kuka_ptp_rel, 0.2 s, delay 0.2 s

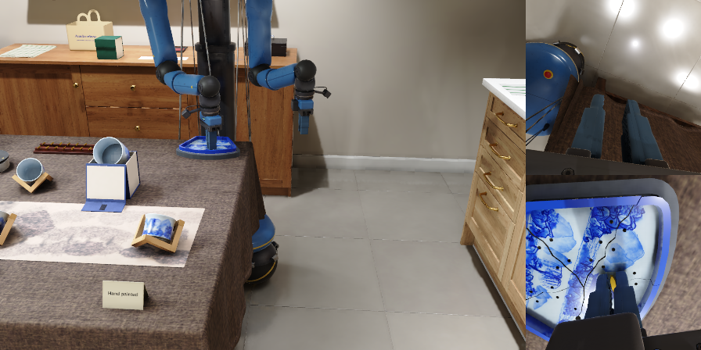R joints -40 13 87 0 -100 -82, 414 66 814, 0 0 -100, 84 54 0, 8. L joints 36 -6 117 0 -111 -114, 331 399 858, 0 0 -100, 98 21 0, 22. Torso joints 700. Base. Camera 2149 398 1515, -90 -7 -42, -8 100 0

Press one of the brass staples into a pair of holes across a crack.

R: PTP_REL {A1 -0.04, A2 0.13, A3 0.20, A4 0.00, A5 -0.35, A6 0.04}
R: GRIP(0.0)
